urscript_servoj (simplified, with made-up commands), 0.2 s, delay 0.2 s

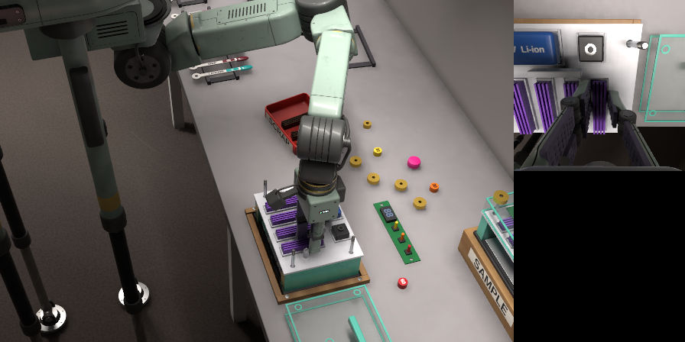R joints 9 104 85 106 75 91 64, 438 -428 93, 0 0 -100, -1 -100 0, 21. Torso joints 618. Base. Camera 110 -1181 1135, 20 66 -73, 96 -28 0
servoj([0.1572, 1.8119, 1.4847, 1.8555, 1.3147, 1.5841, 1.1245])
rq_move(210)
set_torso([0.618])
set_base([0.000, 0.000, 0.0000])

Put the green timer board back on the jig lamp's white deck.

servoj([0.1584, 1.8533, 1.4325, 1.8249, 1.2624, 1.6290, 1.1374])
rq_move(211)
